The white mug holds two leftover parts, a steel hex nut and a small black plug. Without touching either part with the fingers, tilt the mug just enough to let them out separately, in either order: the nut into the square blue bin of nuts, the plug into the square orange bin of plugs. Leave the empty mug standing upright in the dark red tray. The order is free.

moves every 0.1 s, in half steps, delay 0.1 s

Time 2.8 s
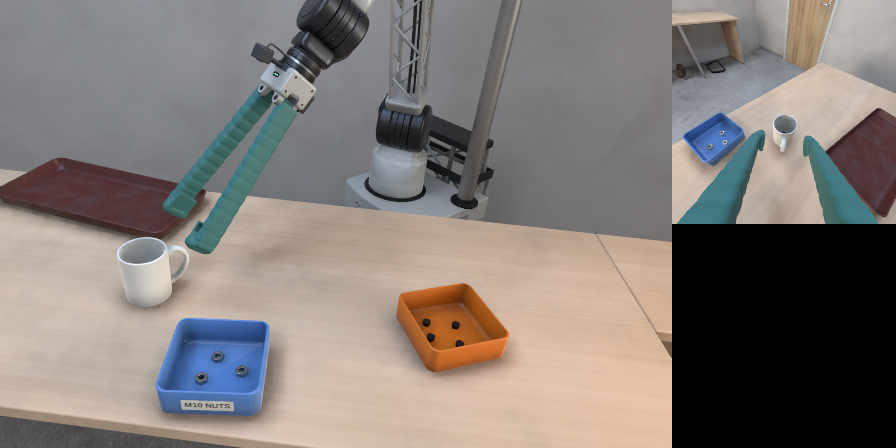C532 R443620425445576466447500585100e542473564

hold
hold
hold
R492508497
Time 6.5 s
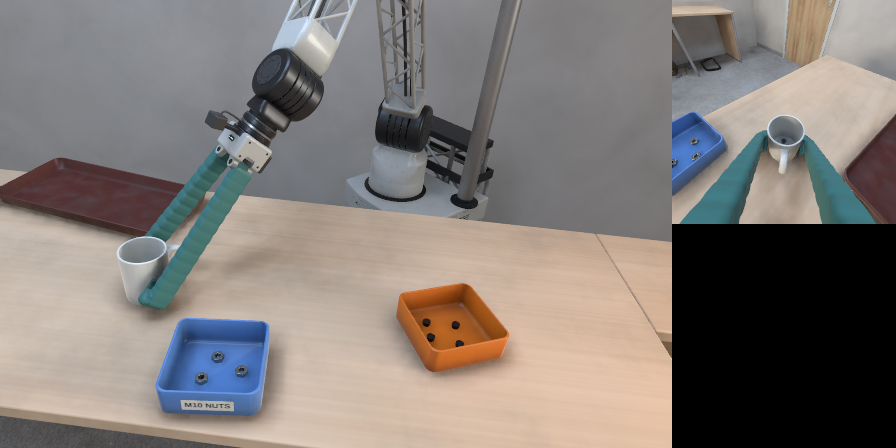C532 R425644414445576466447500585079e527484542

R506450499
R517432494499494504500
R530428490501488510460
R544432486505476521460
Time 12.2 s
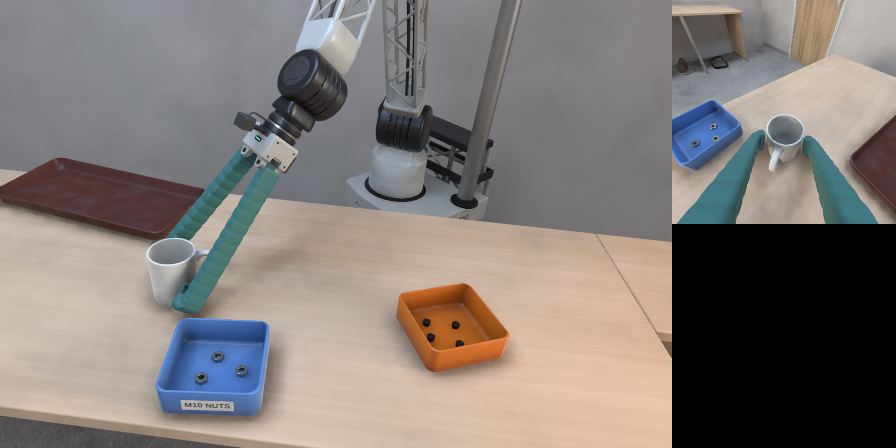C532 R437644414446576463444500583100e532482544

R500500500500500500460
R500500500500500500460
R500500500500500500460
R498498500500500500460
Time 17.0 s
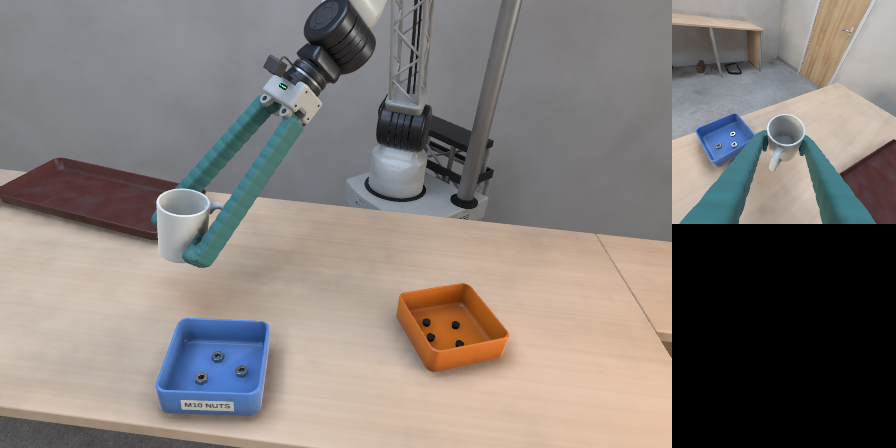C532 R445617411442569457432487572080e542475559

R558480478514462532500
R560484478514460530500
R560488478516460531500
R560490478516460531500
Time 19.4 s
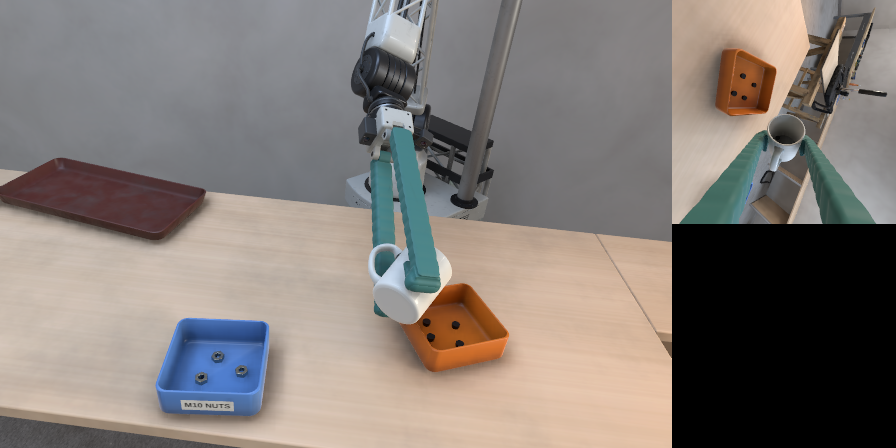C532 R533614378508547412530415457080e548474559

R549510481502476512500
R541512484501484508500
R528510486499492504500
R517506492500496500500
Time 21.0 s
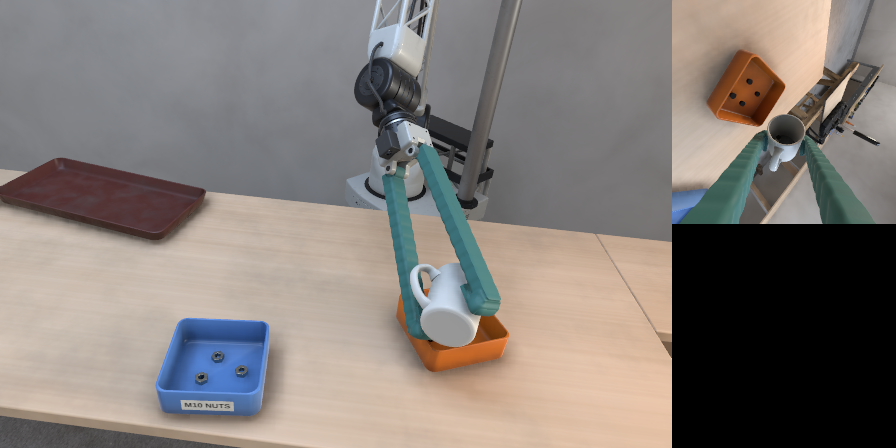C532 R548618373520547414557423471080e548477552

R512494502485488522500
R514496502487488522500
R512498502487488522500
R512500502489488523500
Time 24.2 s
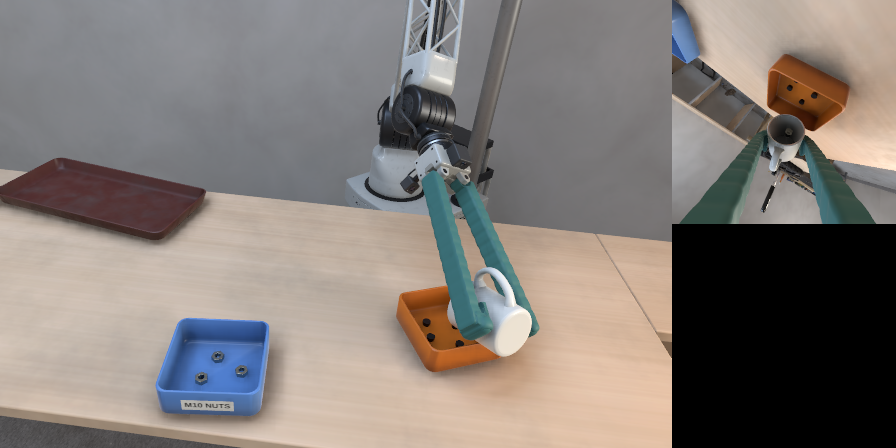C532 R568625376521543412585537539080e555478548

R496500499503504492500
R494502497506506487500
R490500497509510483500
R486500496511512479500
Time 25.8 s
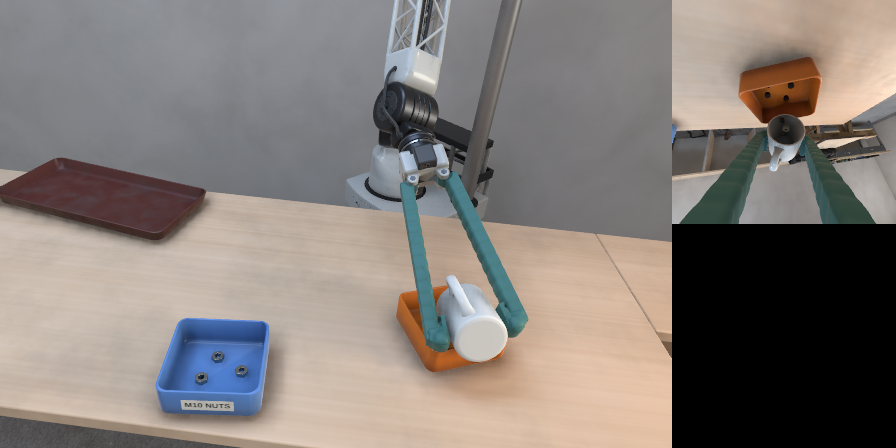C532 R558625373521545413596473509080e551479546

R488494500500512474500
R486494502498512473500
R486492502498510473500
R490492501496510475500
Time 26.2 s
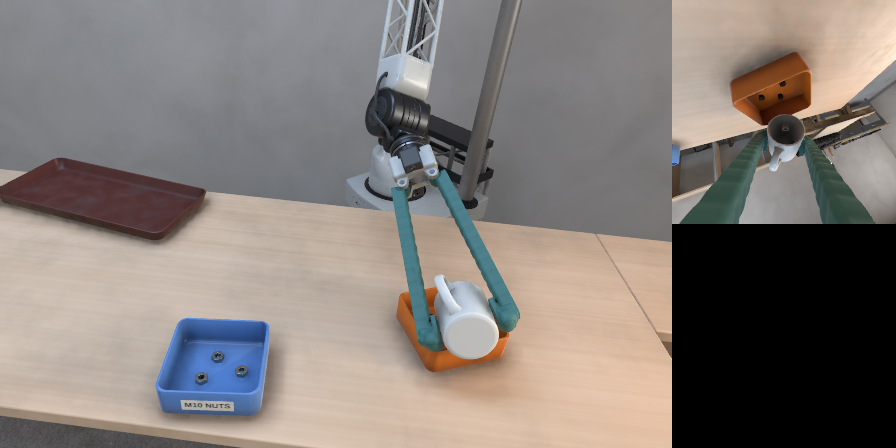C532 R555624374521540411589454501080e549479545

R490492501496510475500
R490492503495508477500
R492492503497506479500
R494494501498504486500
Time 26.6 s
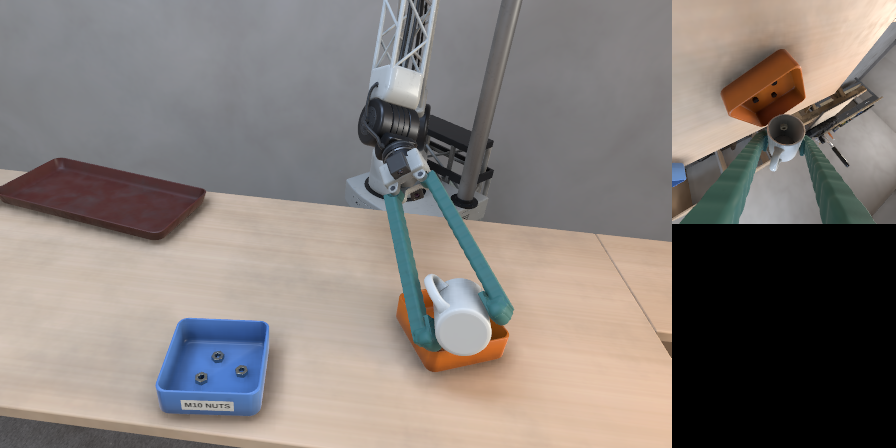C532 R553622374522534408579439497080e546481542

R496496501497502492500
R498496502499502496500
hold
hold
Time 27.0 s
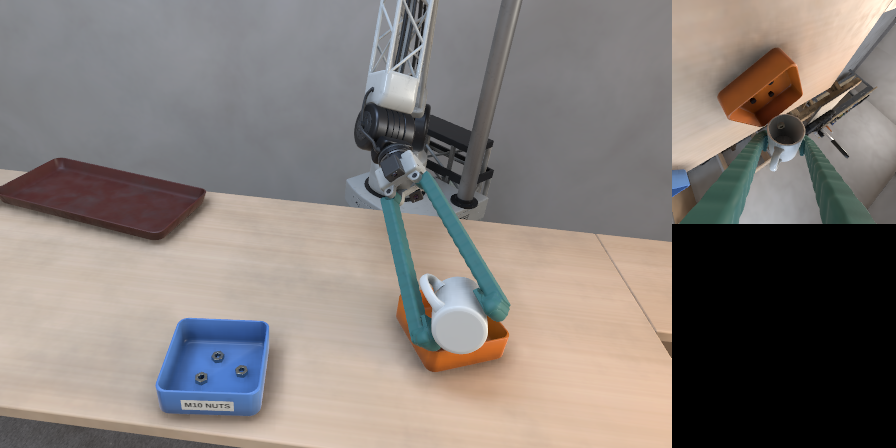C532 R552622374522531408575434496080e545482541

hold
R498498500502500500500
R496496497504500499500
R489494494510502497500
R479492491514504498500
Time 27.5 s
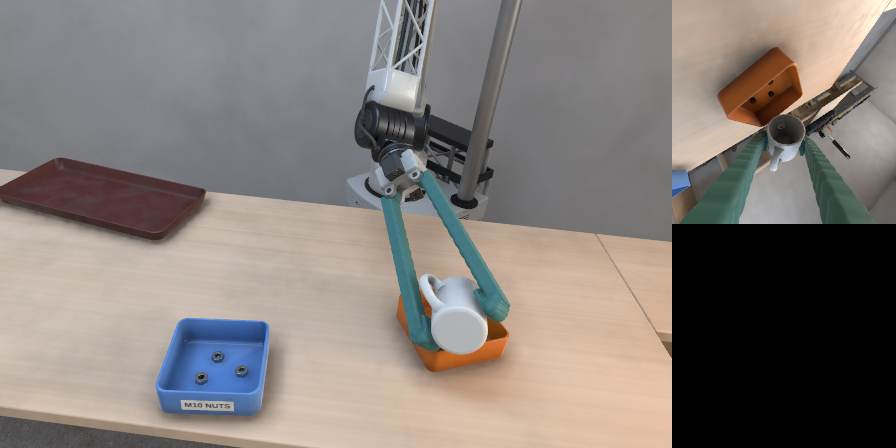C532 R552622374522532408575434495080e545481541

R467490487519506497500
R456492484521510495500
R438494481521512495500
R426492479521514495500
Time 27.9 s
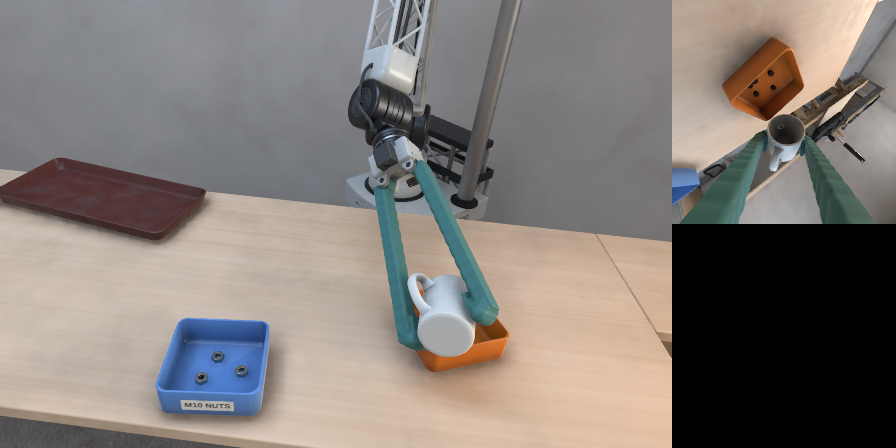C532 R546621371520543412573433484080e545479546

R422490479520510503500
R423488477514502514500
R427490477511496522500
R438492481508492527500
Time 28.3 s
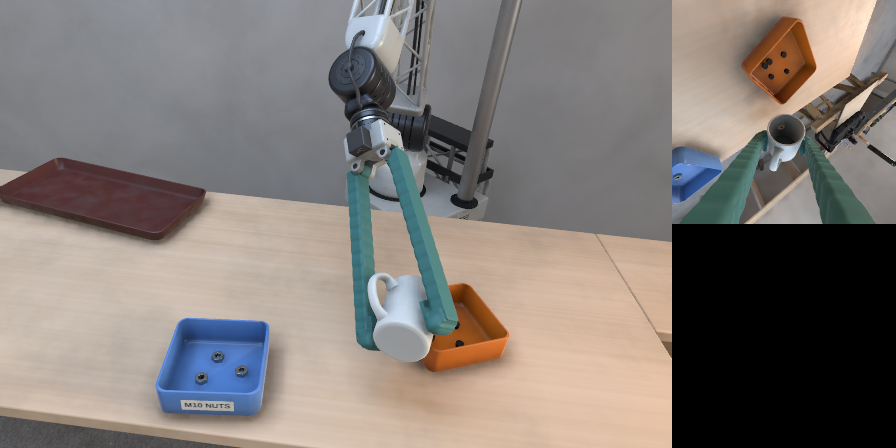C532 R529619366515556419573438471080e542479547

R448492482508490529500
R456494484506486531500
R460496484506482531500
R464496485506480531500
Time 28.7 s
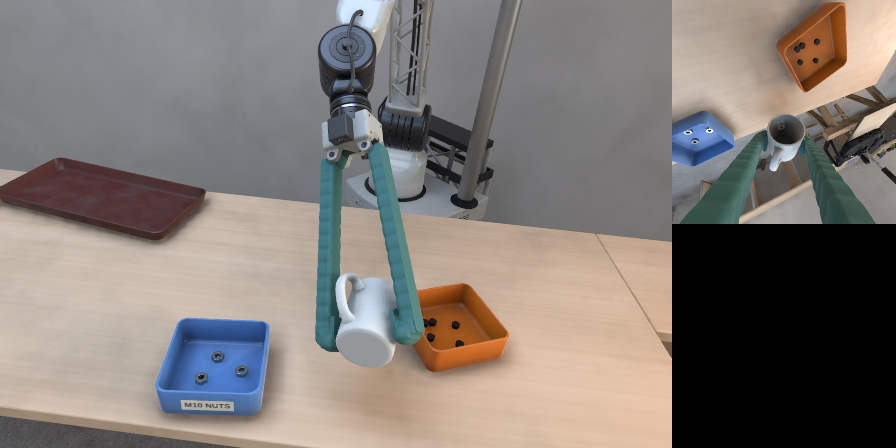C532 R517619362510564424587457475080e540480545

R467496487506480529500
R469496487504480529500
R469498487502478529500
R471500488500478528500
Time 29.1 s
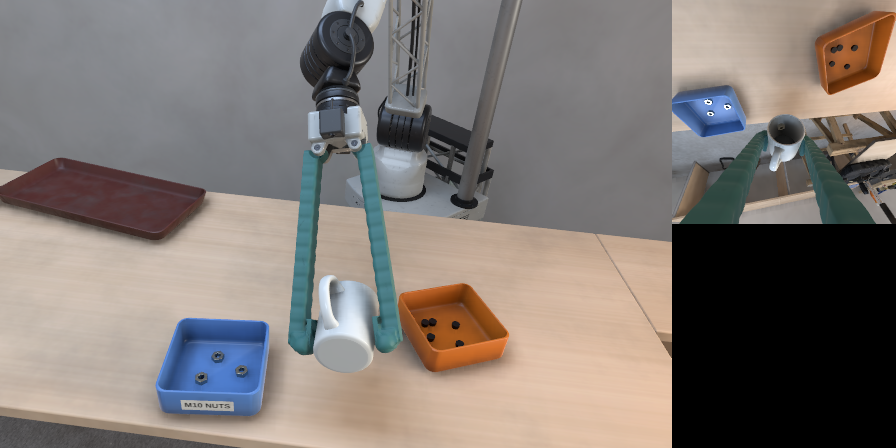C532 R510618359507569428597478489080e538482541

R473500490500478528500
R471498490498478530500
R469498489498478530500
R465500491496478528500
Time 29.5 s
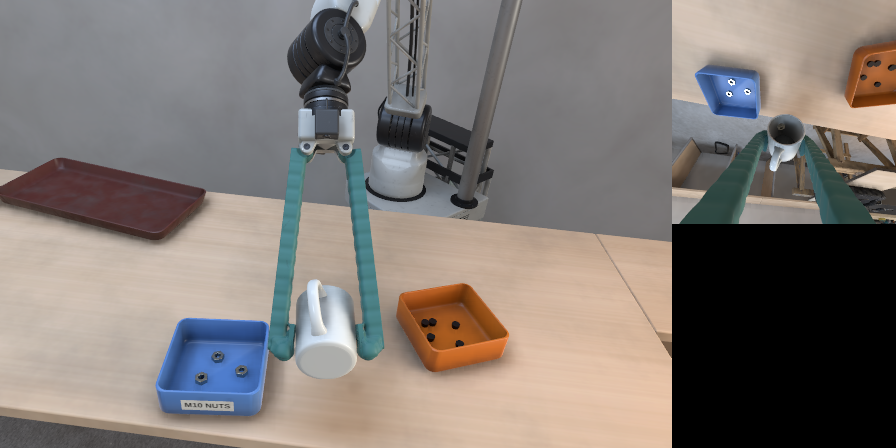C532 R503619356505570429600499506080e536484538

R459502488496478528500
R450506485494478527500
R438506483492482527500
R422504481489490519500
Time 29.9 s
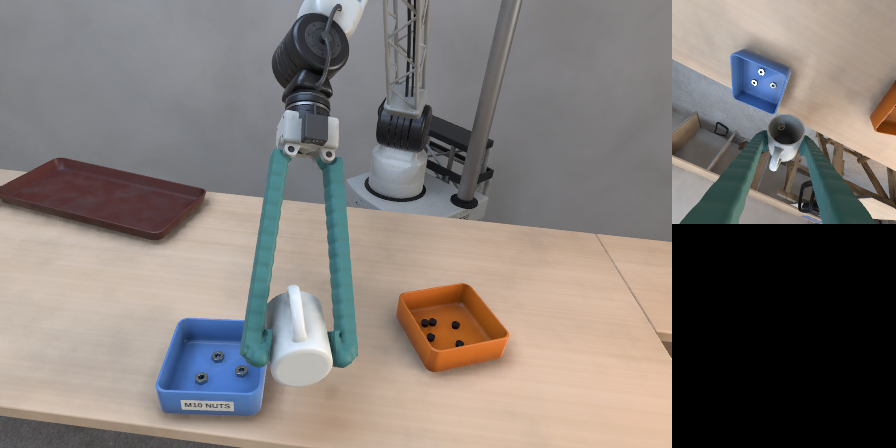C532 R495620353503569428595520523080e532486536

R414506479486500510500
R428510483484504502500
R443506490484506500500
R454504493486508498500
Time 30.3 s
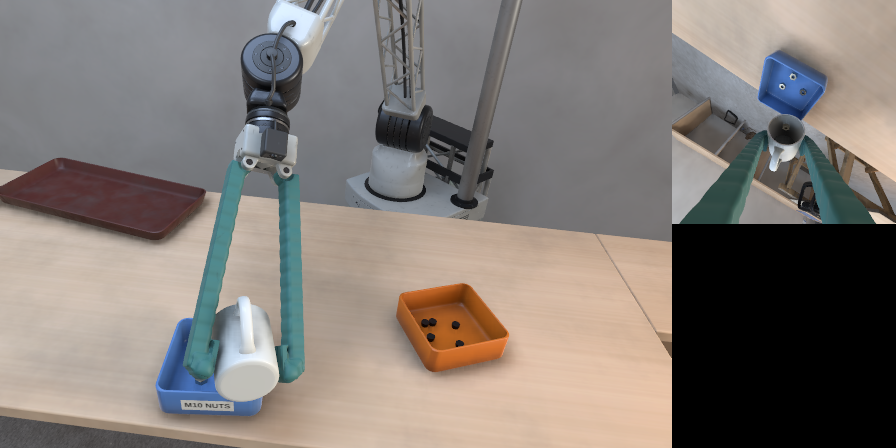C532 R478622349500562422592530524080e524490532

R466510497488506498500
R478508497490504499500
R488504500494502499500
R494500501498502500500
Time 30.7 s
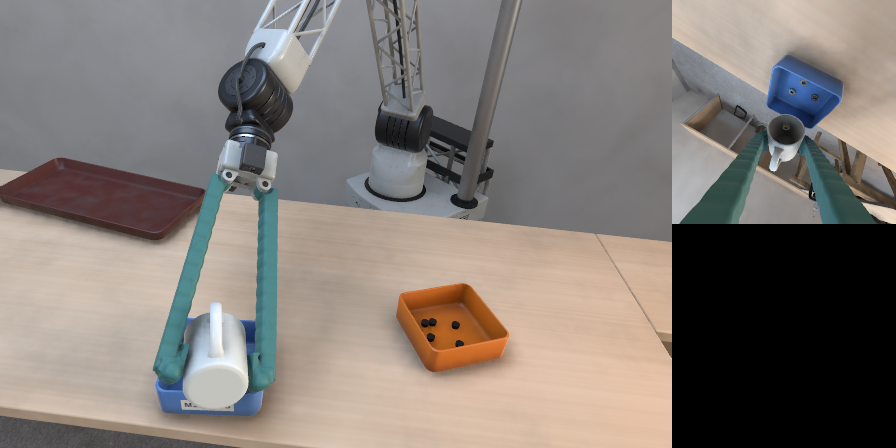C532 R470624348498554416593531518080e520492530

hold
hold
R502498502498500500500
R502498502494500499500
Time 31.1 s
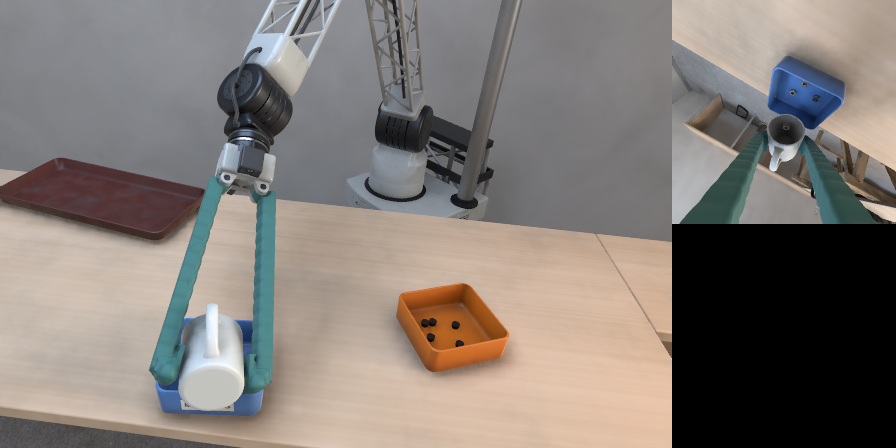C532 R470624348498554416594531517080e519492530

R502500502488500498500
R501502504484502496500
R501502506482502495500
R499502506482502497500
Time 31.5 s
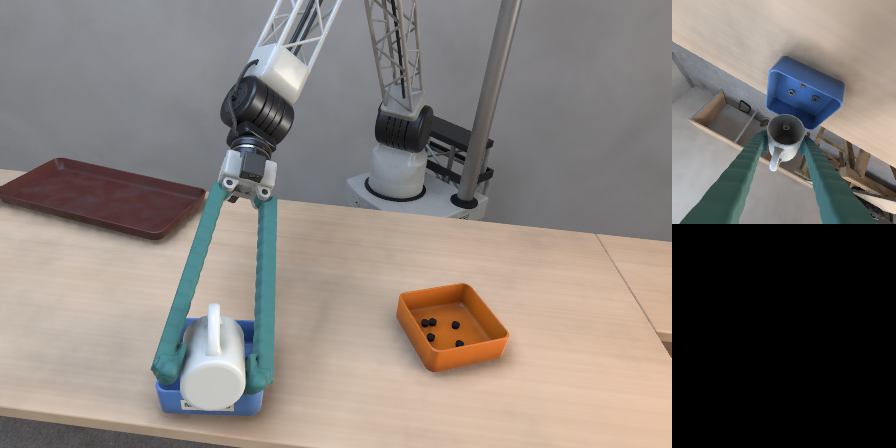C532 R470624348498547412594530514080e518493530

R499498506484502498500
R497496506488502496500
R499492506490500497500
R499494504492500499500
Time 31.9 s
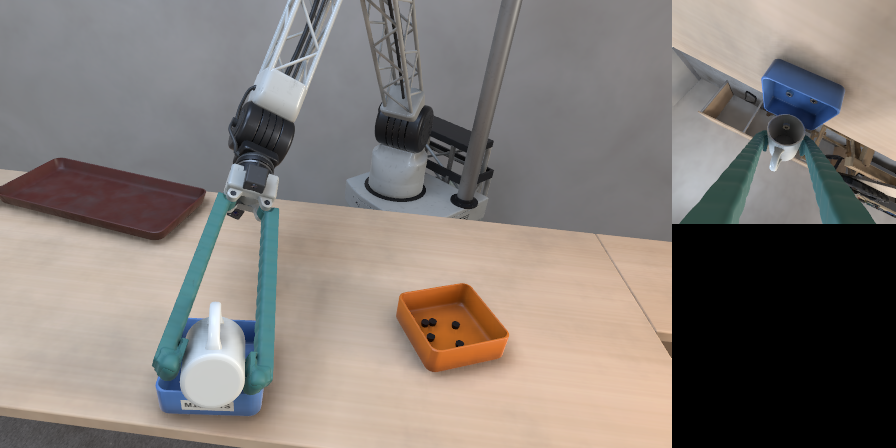C532 R470624349497536407595530508080e516495528

R499494504492500499500
R497494504492500499500
R497494504492500499500
R499494506490500499500
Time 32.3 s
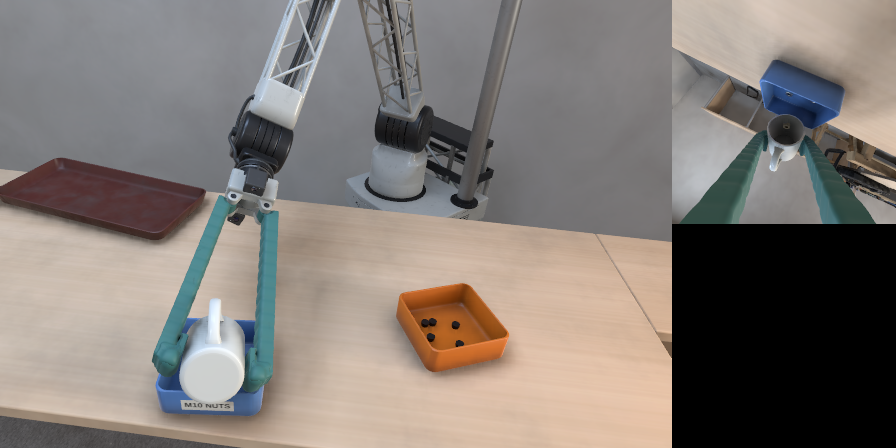C532 R469623350497530405595529507080e514496527

R499496506490500499500
R499496504492500499500
R499496504492500497500
R499494504492500499500
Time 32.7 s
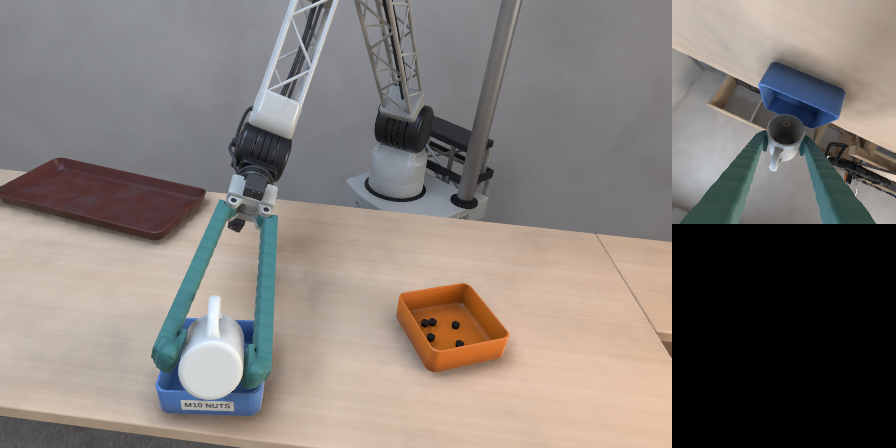C532 R469622351497524403596528504080e512498525

R499494504492500499500
R499494504494500499500
hold
hold
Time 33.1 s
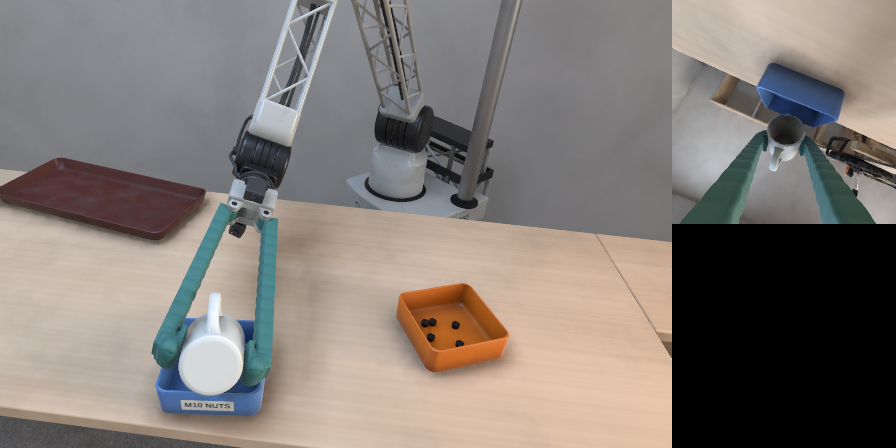C532 R469621352497519402596528503080e510499524

hold
hold
R497494506
R492488513500502500500
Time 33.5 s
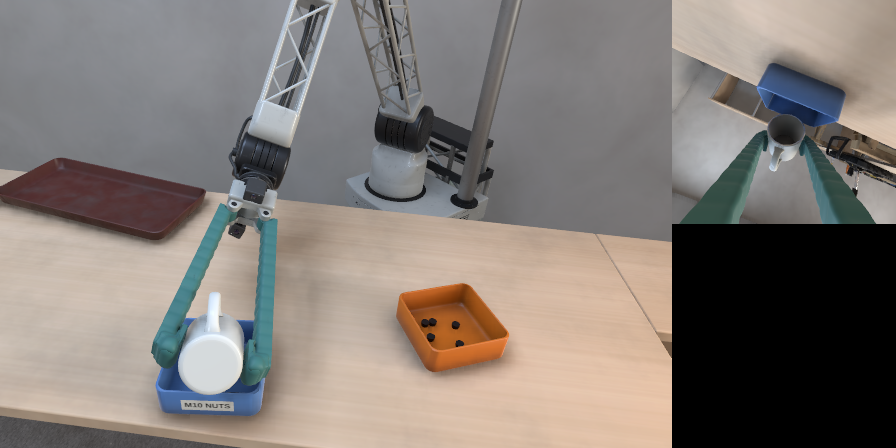C532 R469621352497519402596528503080e510499523

R482482528502502502500
R472478540501502506500
R461474559504500515500
R453476572507498523500
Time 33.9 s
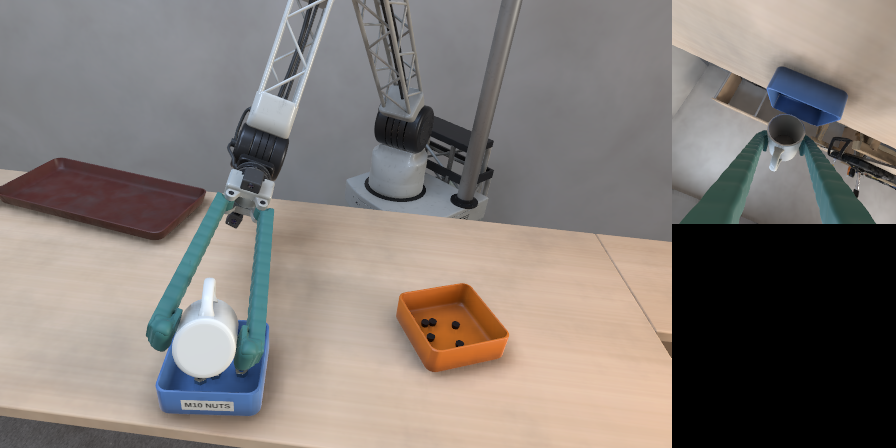C532 R465618357496519402595530501080e510496528

R446480581512494532500
R446486581514490540500
R446488581514488544500
R446490579515488547500
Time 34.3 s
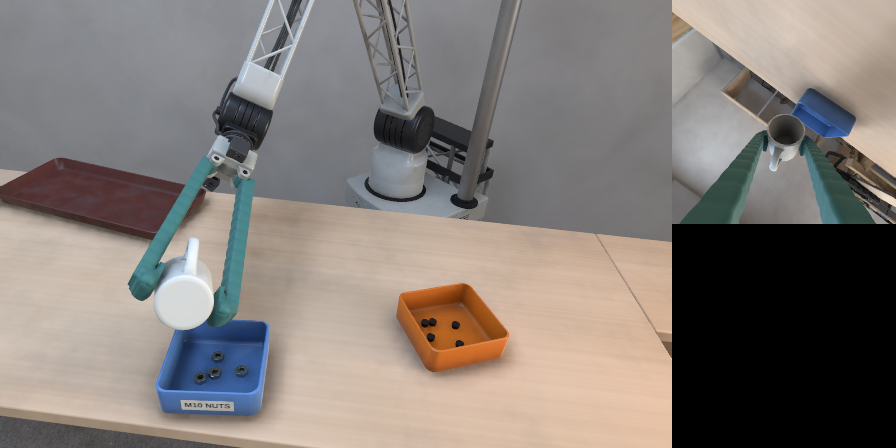C532 R454614374495524403586551508080e508490542

R446492579515488547500
R446494579517486547500
R446496577517486547500
R448498577517486547500
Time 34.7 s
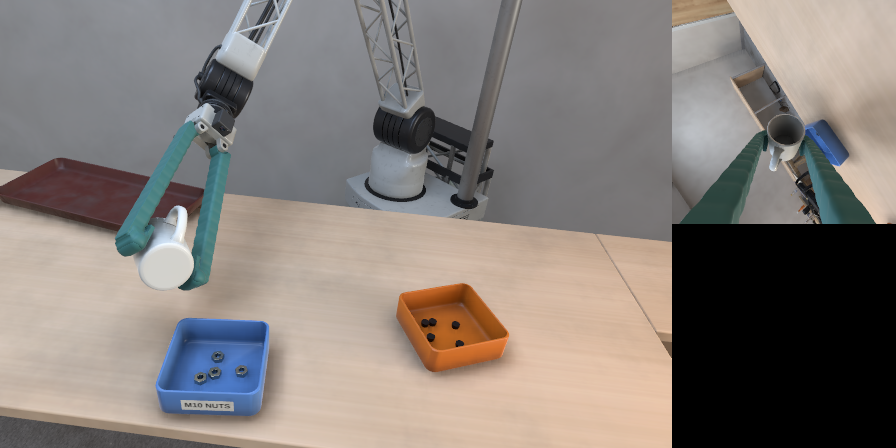C532 R443613391495532405562575523080e507484555

R448498577518486545500
R448498577518486545500
R449500575518486545500
R449500575520486545500
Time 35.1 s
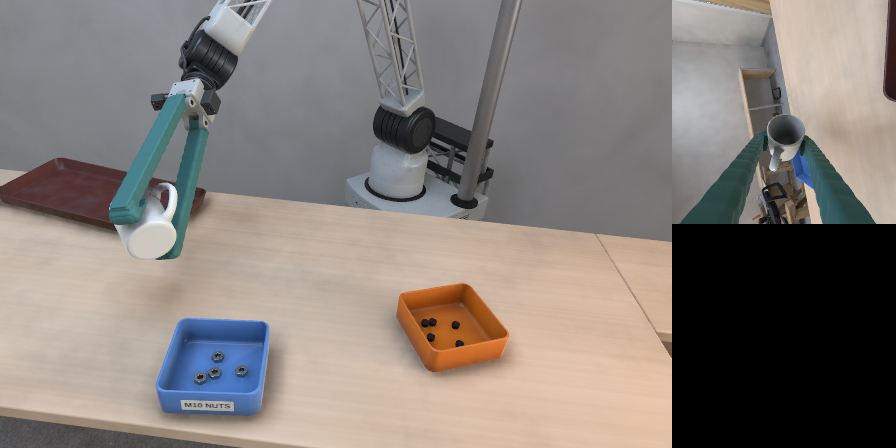C532 R431613408494541409529588538080e507480566

R449504575520484545500
R449502575520484545500
R449506573522482544500
R449506573522482544500
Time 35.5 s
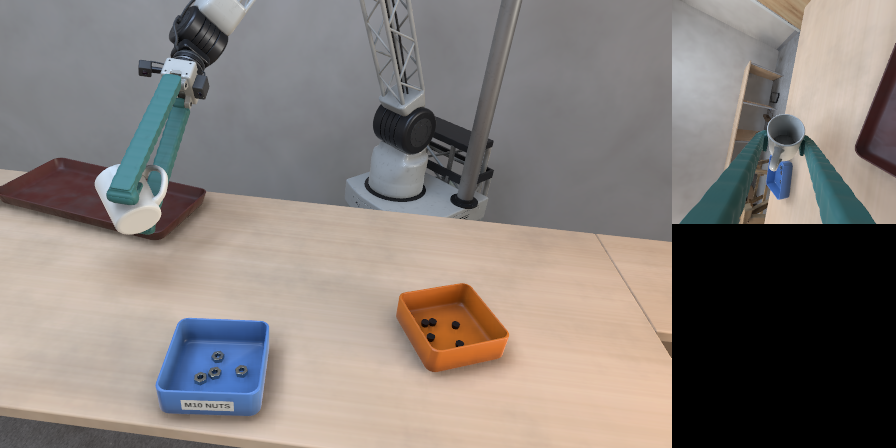C532 R420613425489550414494586551080e509477575

R449506575524482544500
R451506576524482544500
R451508574524482542500
R451510572525482540500
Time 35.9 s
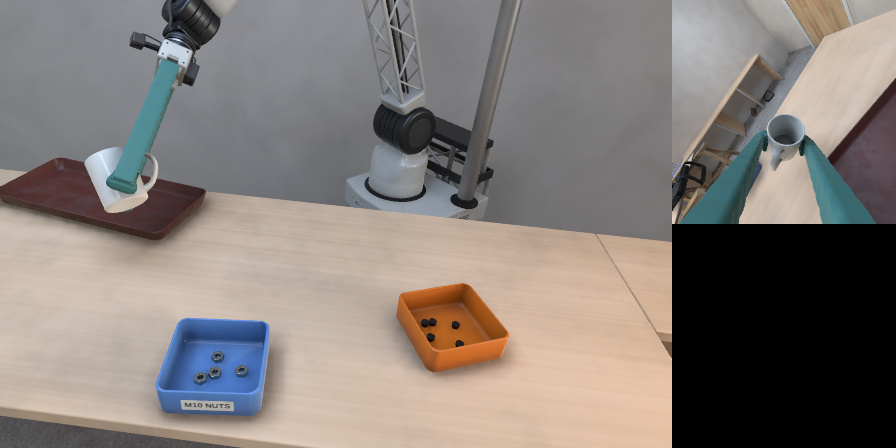C532 R409615441484559421460569560080e511475582

R449510573527480540500
R449512573527478540500
R451516574529478539500
R451518574529478539500
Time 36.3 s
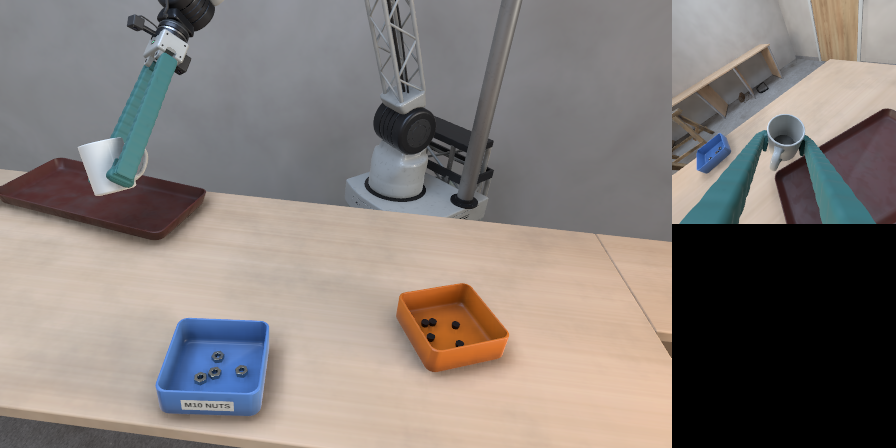C532 R398617457477566428432542560080e513474586

R448522577529480537500
R446526581528480532500
R448530579525486524500
R451534574520494515500
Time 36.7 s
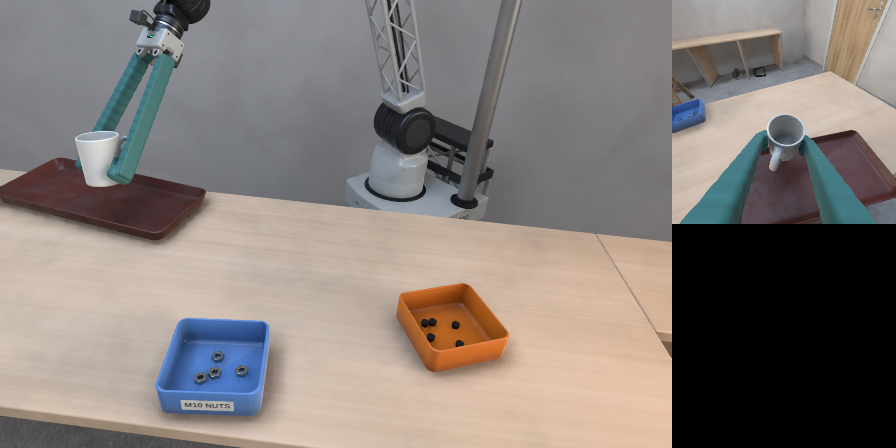C532 R387622474470572437415511552080e512473590

R459536559513500508500
R472534542508504501500
R482528526
R490516515
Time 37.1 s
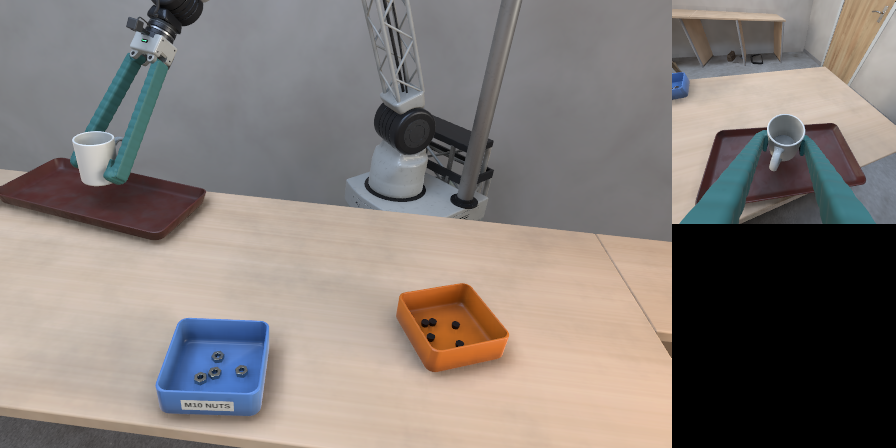C532 R378630487467576443414500550080e508474591

R497508506
R500502502
hold
hold
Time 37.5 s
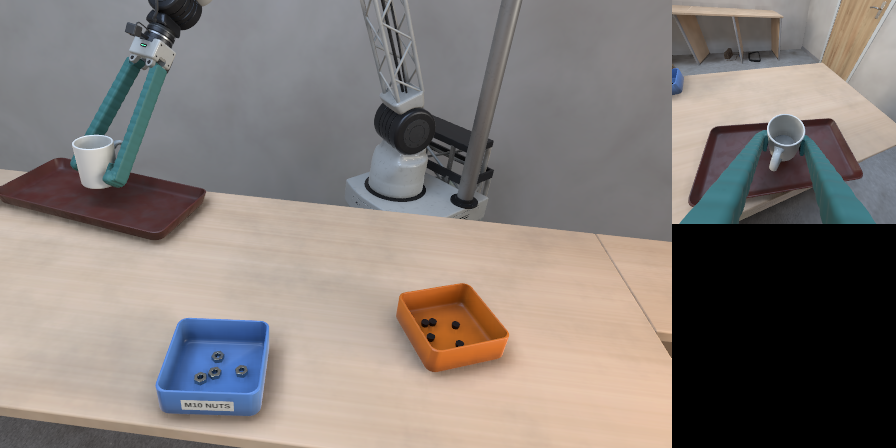C532 R377632489467576444414500551080e506475591

R502508500
R502518500
R502530500
R500538500
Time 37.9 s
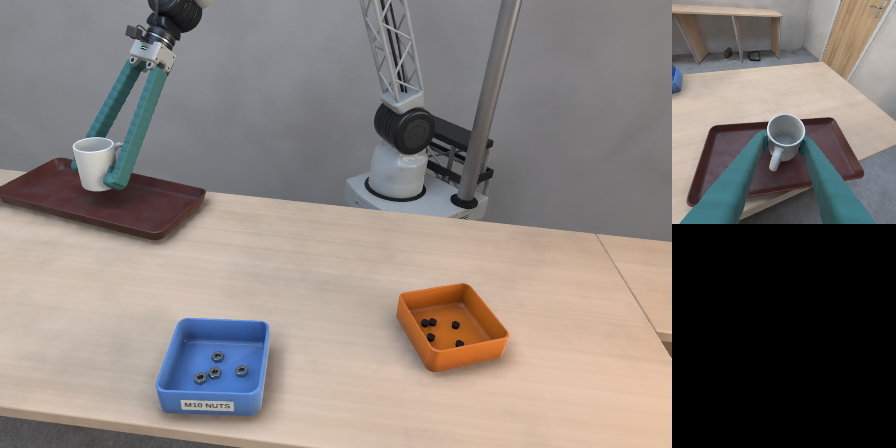C532 R377634489467576445414500551080e505475590

R500536500
R500526502
R502516502
R500514500500500500516
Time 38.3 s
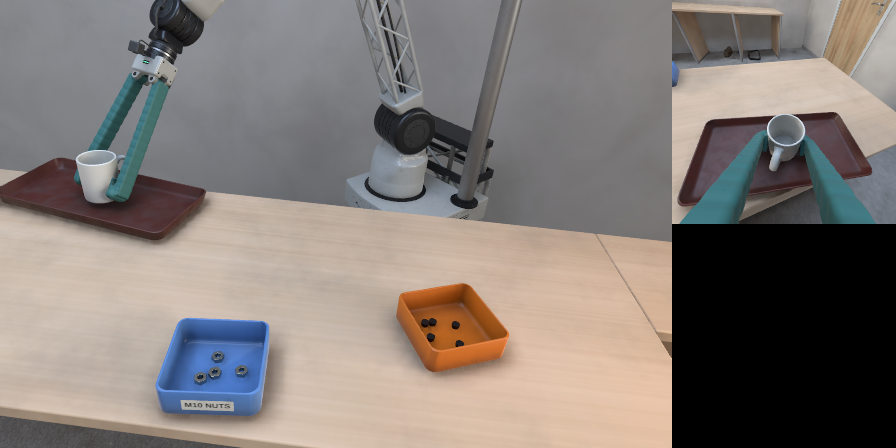C532 R377641489467576444414500551080e501477588

hold
R500502500
hold
hold
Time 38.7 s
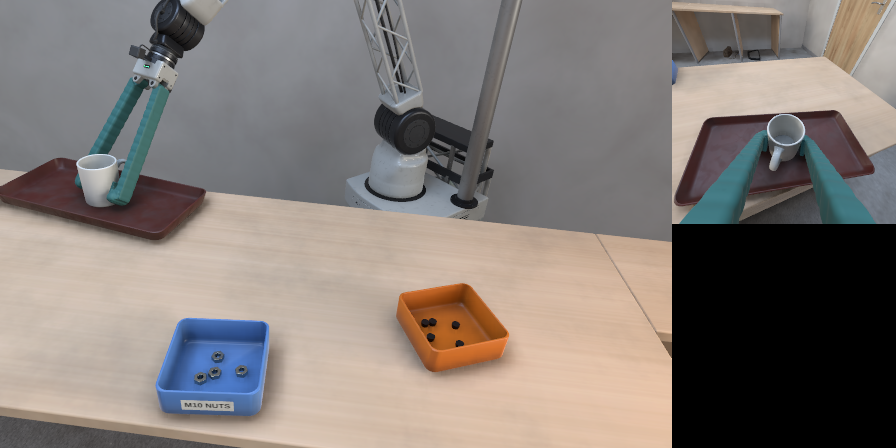C532 R377643489466576444414500551083e500478588

hold
hold
hold
R503492505
R506484511
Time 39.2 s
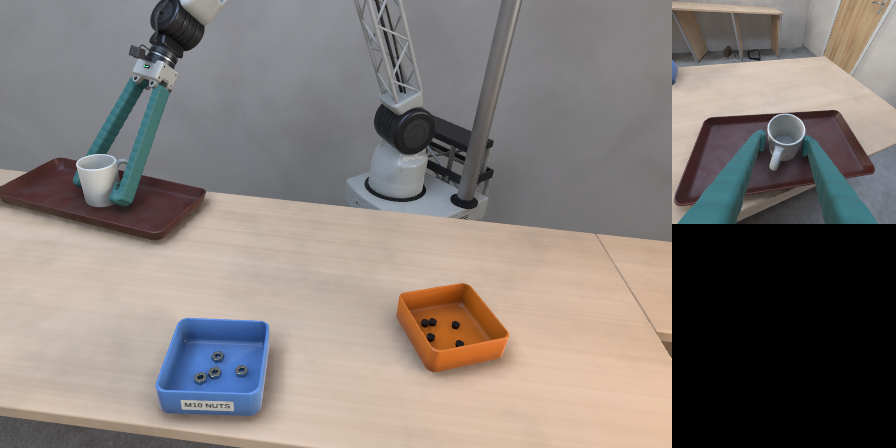C532 R377643489467576444414500551096e500478588

R513470522
R518458531
R523438540
R528428546500500498534
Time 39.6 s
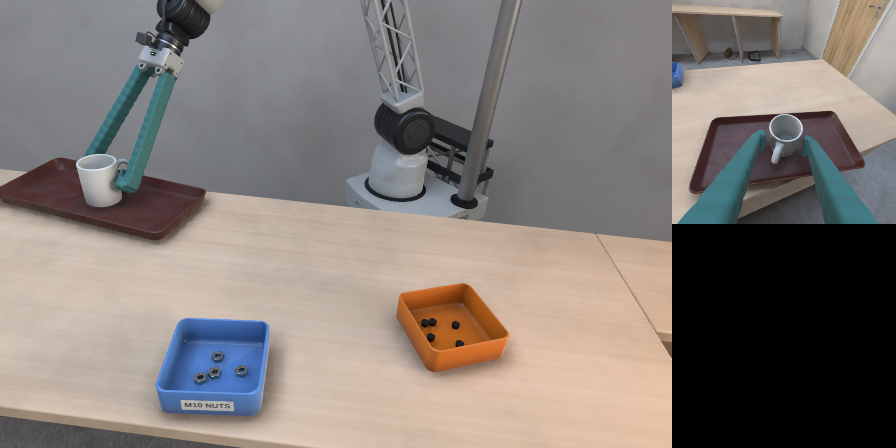C532 R380636495466576444414500551096e506475592

R531420549
R528422546
R521432537
R516444527
